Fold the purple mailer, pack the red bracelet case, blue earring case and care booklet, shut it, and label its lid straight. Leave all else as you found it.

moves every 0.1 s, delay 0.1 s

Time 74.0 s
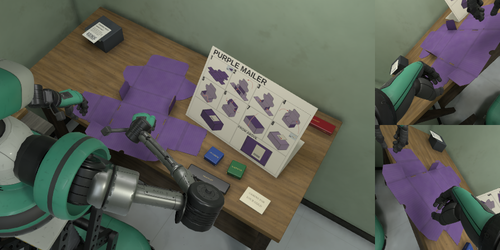C557 R459803435500600500499500600013t515533625i521561626m504561625r488561622l472563609e505737343 L397808460500600500430500428013t515467624i521439625m504439626r488439622l472437609e295759429

R545505474500517500500 L496509493500481500500r500501500
R542511477500517500500 L496510493500481500500t500499500i500501500m500501500
R536518481499517499500 L497512493500481501500
R526524488499514499500 L500518494500486501500
R515528494500510500500 L502522496500491501500
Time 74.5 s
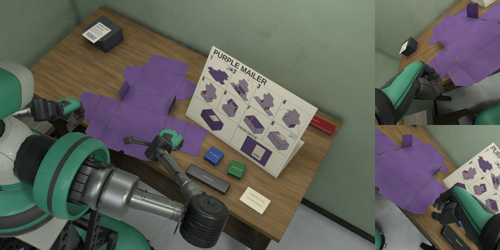C557 R480809423500600500530500595011t515534625i521559626m504559625r488561622l472562609e506725330 L395814456500600500459500409011t515466624i521440625m504440626r488440622l472438609e299767420

R504529498500506500500 L502515498
R497525500
R492514503
R489503504
R488497505 L505499498
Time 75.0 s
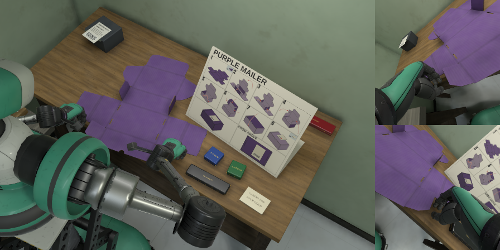C557 R480821423500600500537500593011t515534625i521559626m504559625r488561622l472562609e505732332 L395819456499600500464500407010t516466624i521440625m504440626r488440622l472438609e302771417

R490496504 L510498496
R494497503 L512497496e511505502
L511497496e510504503
L507498497
R499500500i500501500 L504500498
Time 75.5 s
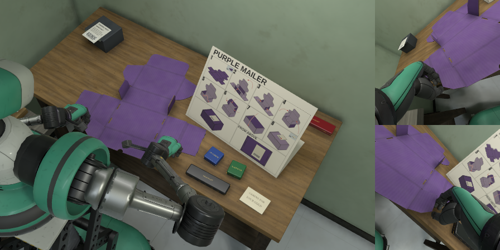C557 R477820424500600500537500593010t515534625i521559626m504559625r488561622l472562609e505734333 L400818454499600501464500407010t516466624i521441625m504440626r488440622l472438609e306772418

L502501499
L501502499500500500500
hold
Li501498501
hold
R498498501 L502501499
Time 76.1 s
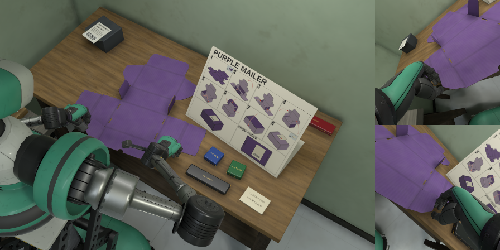C557 R477820424500600500537500593011t515534625i521559625m504559625r488561622l472562609e505734333 L400818454500600501465501406010t515466624i521441625m504440626r488440622l472438609e307773417

R496496502 Li501498500
R494494503i501501500
R492494503 L500502500i501497500
R490495504i501502500 L498501502
R488496505e500504507 L496501503i501497501
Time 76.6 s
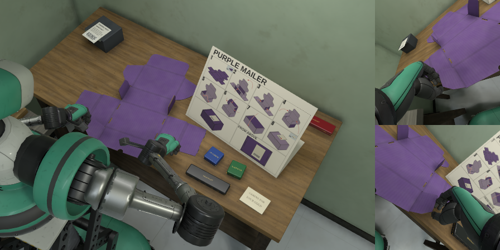C557 R475817425500600501537499593010t515534625i521558625m504559625r488561622l472562609e505734334 L400818454500600501465501406010t515466624i521441625m504440626r488440622l472438609e307773417

R487498506e499506509 L494501505499501500500
R485500508i501503501 L491501508
R483502509499500500500 L487501510500501500500
R482502510 L486502511500502500500
R481502510499501501500 L485501511
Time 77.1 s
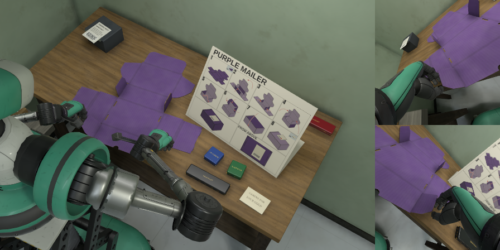C557 R469816429501600501538499593011t515534625i521559625m504559625r488561622l472562609e504738338 L395818458500600501464501407011t515466624i522439626m504440626r488440622l472438609e303770419

R481502510 L485501511
R481503510i501503501 L485501511i500500501
R482503510500500500500 L486501511499501500500
R484502508 L488501509499502500500
R487502506 L491501508i500500499
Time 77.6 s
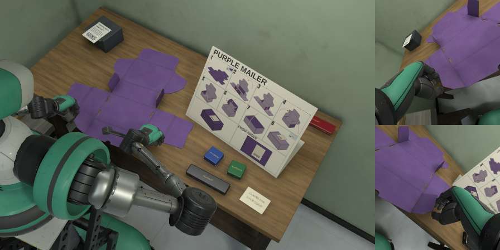C557 R460816434500600501540499592011t515534625i521560625m504559625r488561622l472562609e501746344 L387817464500600501462501407011t515466624i521440626m504440626r488440622l472438609e296765420

R491503504 L494501505
R494503502499500500500 L496501503
R495502501i501501501
L500501500
hold
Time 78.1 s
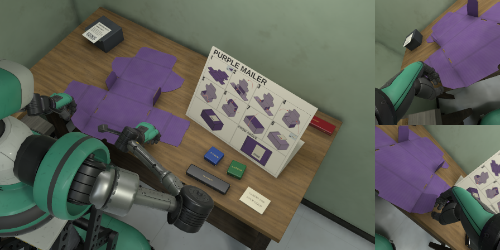C557 R458816436500600501540499592011t515534625i521560626m504559625r488561622l472562609e499749346 L385817466500600500462500408010t515466624i521441625m504440626r488440622l472438609e293762421

hold
R490499504499493500500 L507497498500507500500i500499501
R483495508499487501500 L514493495500514500500
R479496509499484501500 L517494493500518500500
R480500509499483500500i500502500e501499511 L518498493499519501500
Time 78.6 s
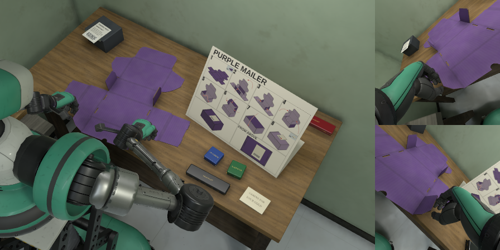C557 R453813438500600501530499596011t515534625i521560626m504559625r488561622l472562609e499749348 L388815465500600501450501413010t515466624i520441625m504440626r488440622l472438609e293761423

R484497510499482500500 L518498495500518501500i501498500
R484497509500482501500 L518498494500517500500
R483499507500482501500 L518500493499517499500
R484501508500483500500 L518502493499518500500i501497501
R484504509500483500500i500499500 L518504494500517500500
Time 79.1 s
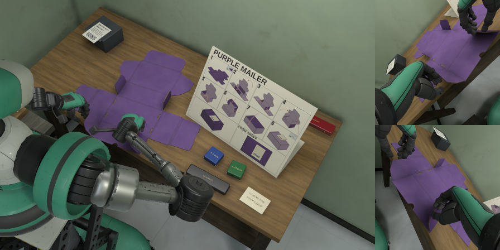C557 R444813443500600500497500600011t515534625i521561626m504559625r488561622l472562609e500748353 L398815462500600500425500434010t515466624i521441625m504440626r488440622l472438609e296761428

R485507509500483501500 L518507494500517500500
R486511509500485501500 L516511495500515500500
R487514507500487500500 L515513496500513500500i500499500
R490514505500492500500 L510514496500508500500
R495510502500496500500i500501500m500501500l501501500 L505510497500504499500t500501500m500499500
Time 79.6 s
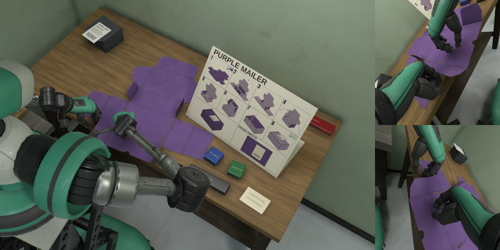C557 R437818447500600500470500595011t515534625i521559626m504559625r488560622l472562609e498750360 L406820459499600500410499457011t515466624i522440626m504440626r488440622l472438609e302762432

R499495499 L500495499
R502479498t500498500i500502500m500502500r500501500l500502500 L497480500500500500500t500502500i499497500m500499500r500499500l500499500e495491507
R504471497 L496471501i499498500
R504471498i500502500m500502500r500502500l500502500 L496470501m500498500r500498500l500498500
R504471498t500499500 L496471501t500501500
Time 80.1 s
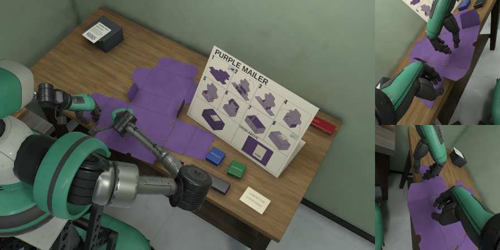C557 R437811447500600500469500595014t515532625i521561626m504561625r488561622l472564609e499748360 L406813459500600501409500458015t515468625i521437626m504439626r488439622l472437609e301759435

R503473498e508486499 L496473501
R502483498 L497483501
R501494499
hold
L500500500
hold
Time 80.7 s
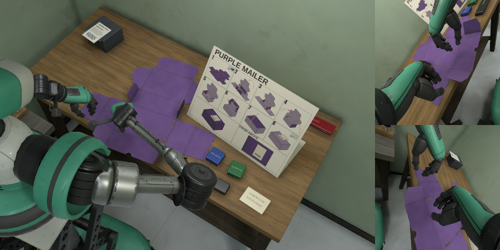C557 R438802446500600500469500595016t515532625i521562626m504562625r488563622l473565609e502742359 L404804459500600501409500458016t515469625i521437626m504437626r488437622l472435609e299756437

hold
R513499506500493500500t500497500i500503500m500503500r500503500l500503500 L499503498500492500500t500499500i500501500m500501500
R526499513500486500500t500498500i500502500m500502500r500502500l500502500 L497506497500484500500r500501500l501501500
R533498516500483500500t500495500i500505500m500505500r500505500l500505500 L497507496500481500500
R533498516500483501500t500498500i500501500m500501500r500502500l500502500 L497507496500481500500t500499500i500501500
R532498515500484501500t500494500i500505500m500505500r500506500l500505500 L497507496500480500500m500501500l500501500
